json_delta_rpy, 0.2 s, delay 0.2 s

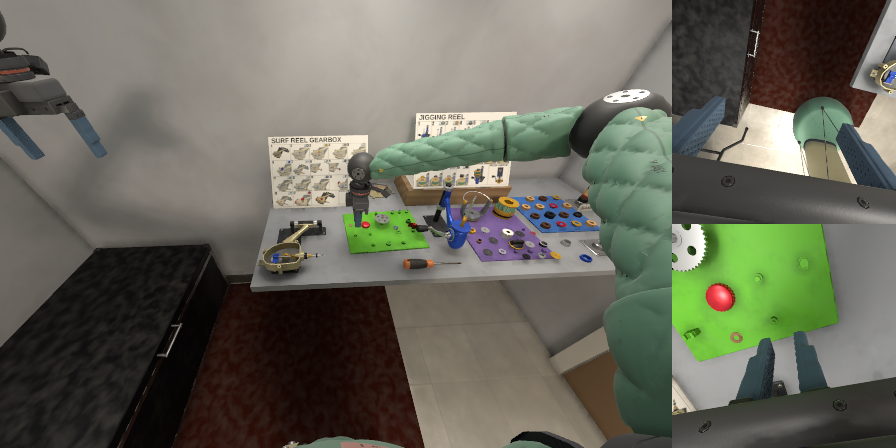R 743 -124 894, 0 0 -100, -100 4 0, 21. L 603 498 1233, 0 0 -100, 0 -100 0, 110. Base. Head -4 41. Camera 128 -4 1426, 75 -5 -66, -7 -100 0

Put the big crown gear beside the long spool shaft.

{"right": {"position": {"x": 25.7, "y": -37.7, "z": -0.7}, "rotation": {"roll": 0.1, "pitch": 0.1, "yaw": -0.5}}}
